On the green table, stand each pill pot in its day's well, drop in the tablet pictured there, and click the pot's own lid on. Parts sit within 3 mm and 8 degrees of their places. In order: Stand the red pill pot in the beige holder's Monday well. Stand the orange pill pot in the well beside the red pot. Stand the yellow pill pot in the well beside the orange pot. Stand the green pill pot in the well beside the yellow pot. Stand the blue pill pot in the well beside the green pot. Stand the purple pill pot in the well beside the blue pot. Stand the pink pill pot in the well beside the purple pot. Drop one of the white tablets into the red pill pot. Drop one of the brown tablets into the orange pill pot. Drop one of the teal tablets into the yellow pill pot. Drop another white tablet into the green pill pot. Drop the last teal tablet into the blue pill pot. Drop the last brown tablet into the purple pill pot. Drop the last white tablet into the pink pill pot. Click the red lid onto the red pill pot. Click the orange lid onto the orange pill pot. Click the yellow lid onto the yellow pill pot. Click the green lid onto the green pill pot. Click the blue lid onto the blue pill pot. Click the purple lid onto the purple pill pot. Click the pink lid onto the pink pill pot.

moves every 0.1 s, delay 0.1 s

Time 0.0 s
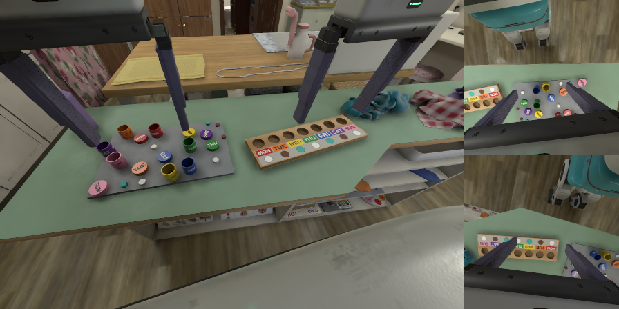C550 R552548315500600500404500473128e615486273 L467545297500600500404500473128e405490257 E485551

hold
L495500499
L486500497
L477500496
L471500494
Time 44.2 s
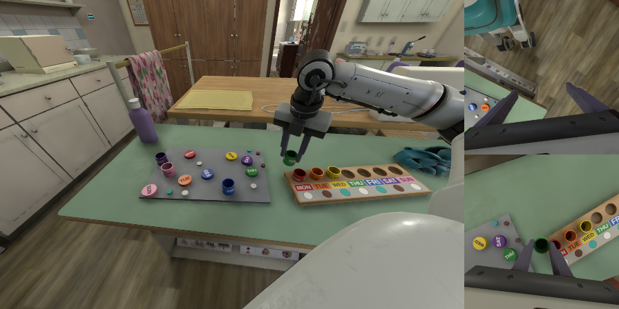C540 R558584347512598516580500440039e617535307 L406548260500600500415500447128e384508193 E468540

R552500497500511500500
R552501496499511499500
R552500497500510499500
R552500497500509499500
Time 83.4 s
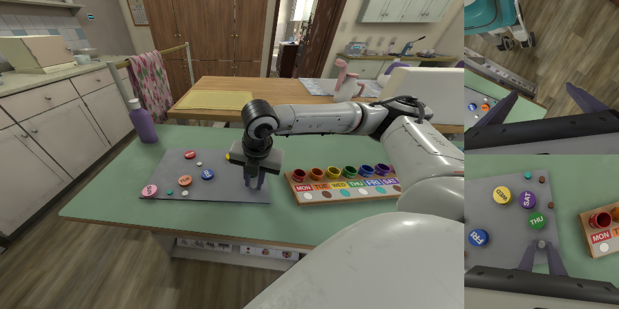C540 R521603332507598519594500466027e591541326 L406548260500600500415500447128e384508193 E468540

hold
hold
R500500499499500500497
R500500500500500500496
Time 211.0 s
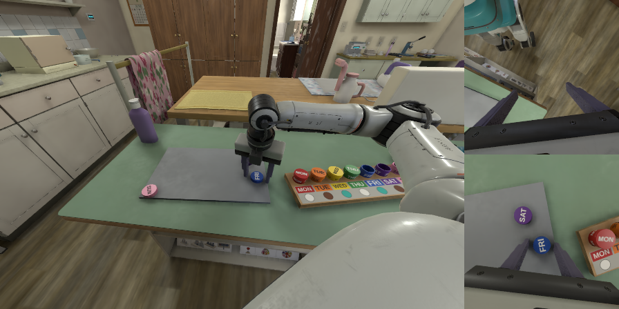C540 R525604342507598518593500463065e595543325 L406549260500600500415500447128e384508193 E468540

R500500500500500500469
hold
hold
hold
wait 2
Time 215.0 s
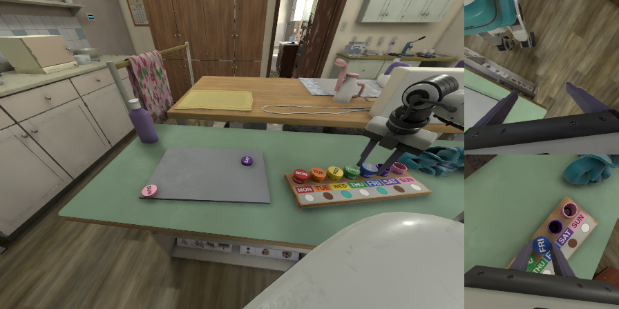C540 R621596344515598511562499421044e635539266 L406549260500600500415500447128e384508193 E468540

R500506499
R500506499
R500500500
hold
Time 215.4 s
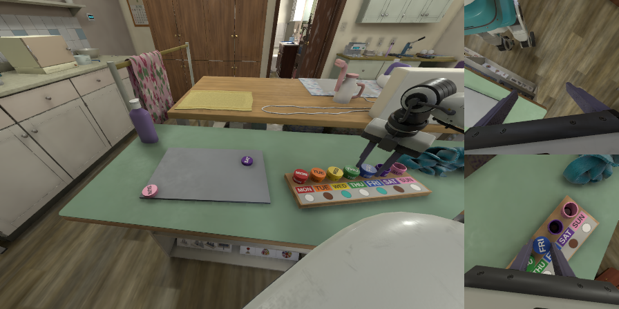C540 R621596345516598512562500421044e635538266 L406549260500600500415500447128e384508193 E468540

hold
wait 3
R500501500
R500503500
R500505499
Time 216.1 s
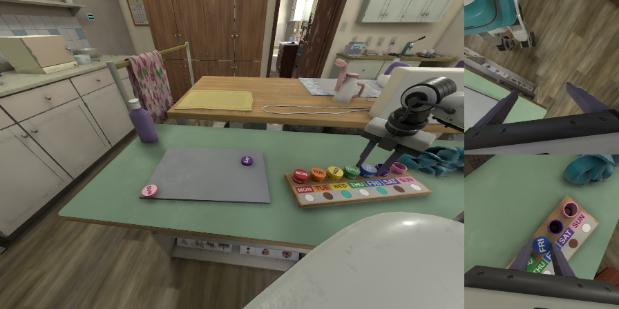C540 R621596345515598512562500421044e635538266 L406549260500600500415500447128e384508193 E468540

R500507498
R500510498
R500512498
R500514497
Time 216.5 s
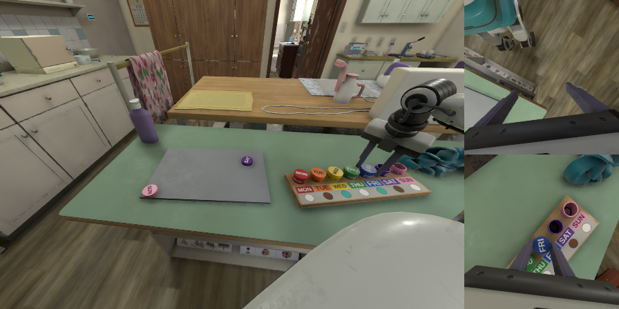C540 R621597345516598513562500421044e636538266 L406549260500600500415500447128e385508193 E468540

R500517497
R500519497
R500521496
R500522496
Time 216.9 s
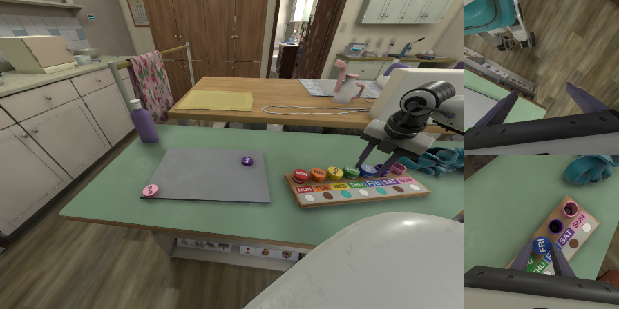C540 R621598345517598514562501422045e636538265 L406549260500600500415500447128e385509194 E468540

R500522496
hold
R501517496
hold
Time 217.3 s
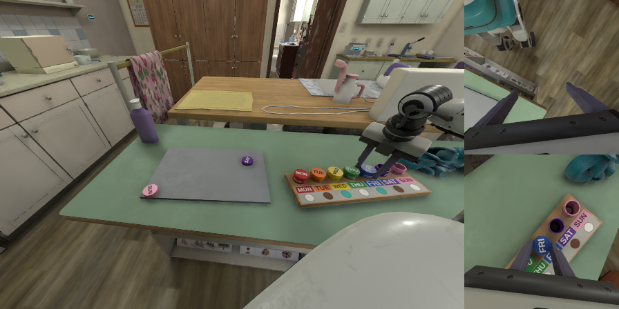C540 R621599345516598514562501422044e636538265 L406549260500600500415500447128e385508194 E468540

hold
R501508497
R501501497
R501500497
hold
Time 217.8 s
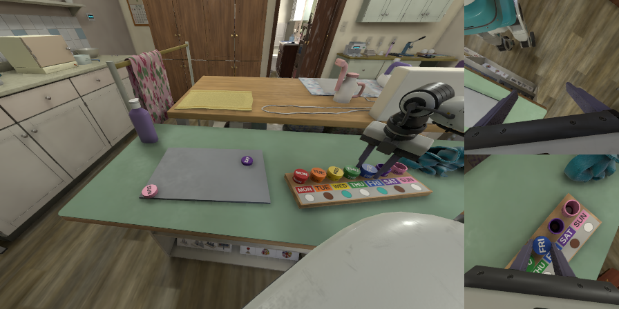C540 R620598344515598512562500422044e635538264 L406549259500600500415500447128e384508193 E468540

hold
hold
R500492498
R500483498e500502502
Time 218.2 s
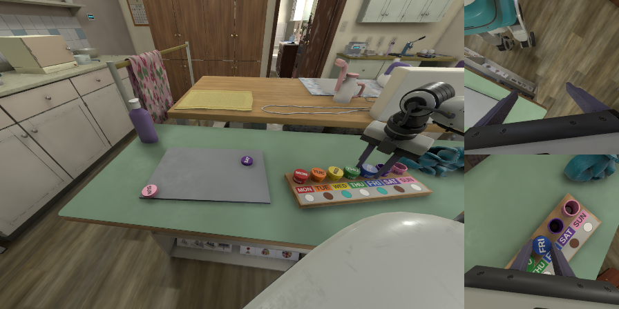C540 R620597343515598512562500421044e635538265 L406549260500600500415500447128e384508193 E468540

R497481497e500503501
R493485495
R488492491
R484497487
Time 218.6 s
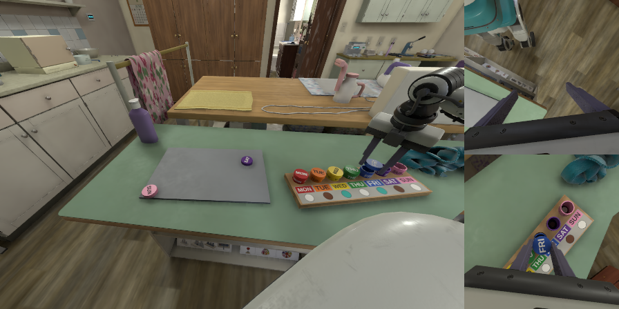C540 R618591341515598512562500421044e635538265 L406549260500600500415500447128e384508193 E468540

R485499489
R489500492
R495501495
hold
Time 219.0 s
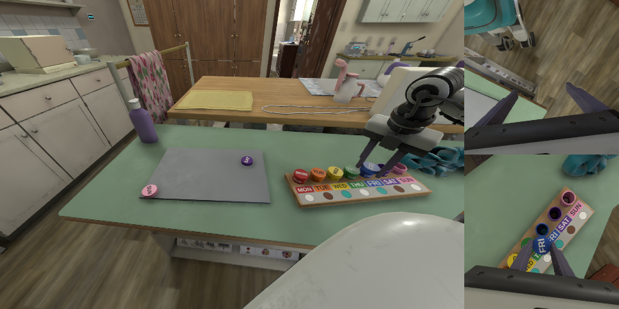C540 R613590337516598512562499421044e635538263 L406549260500600500415500447128e384508193 E468540

hold
hold
hold
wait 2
R489495501
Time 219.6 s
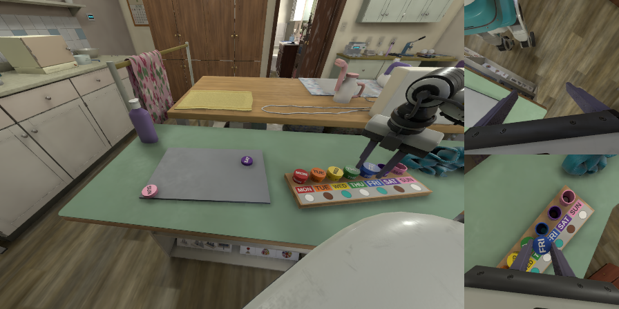C540 R613590337515598511562500421044e635538263 L406549260500600500415500447128e384508193 E468540

R477490501
R464491502e497491521
R454494502e495494530
R449497502
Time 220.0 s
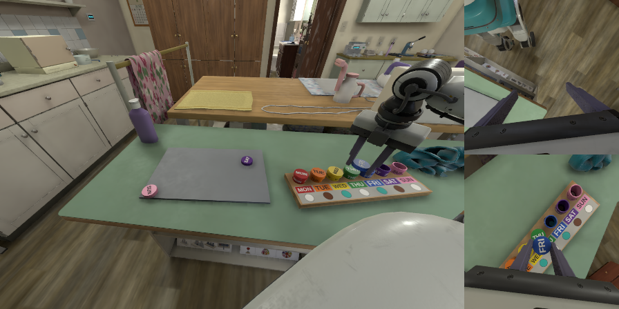C540 R598587338516598512562499421044e634536273 L406549260500600500415500447128e384508193 E468540

R448499503
R448500503
R448500502
R447500502
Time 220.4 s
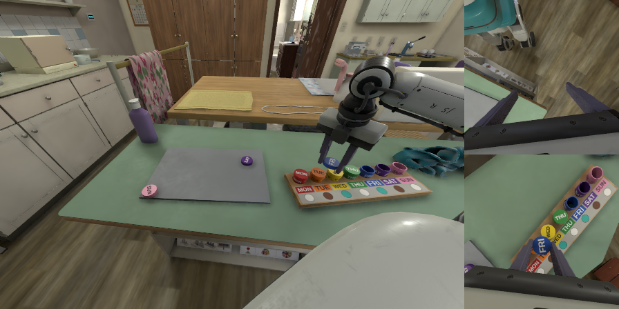C540 R575586339516598512562499421044e627537292 L406549260500600500415500447128e384508193 E468540

R447500502
R448500503
R448501503e463502541 Le500500501
R448503502
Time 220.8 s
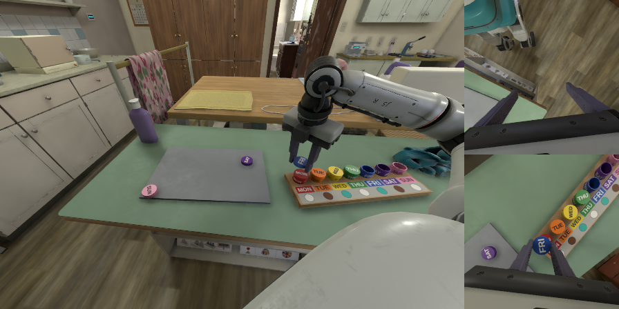C540 R552587340516598511562499421044e612539313 L406549260500600500415500447128e384508193 E468540

R449505502
R451513502e460502529
R455519502e465499522
R467523502e476498514
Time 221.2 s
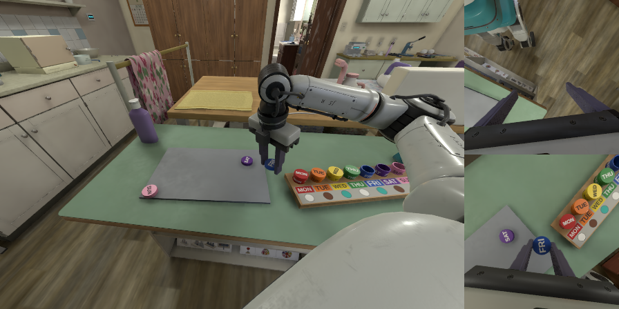C540 R531592340516598511562499421044e593539326 L406549260500600500415500447128e384508193 E468540

R480526501e486502507
R490523500
R496516500
R500508500
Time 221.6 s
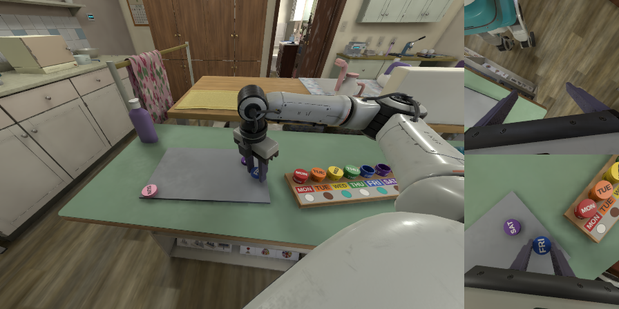C540 R525601341515598511562499421044e589541328 L406549260500600500415500447128e384508193 E468540

hold
hold
hold
R500501500
R500503500
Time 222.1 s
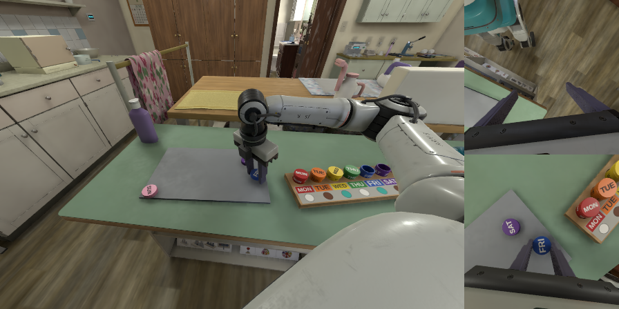C540 R525602341515598511562500421044e589541328 L406549260500600500415500447128e384508193 E468540

R500505500
R500506500
R500505499
hold
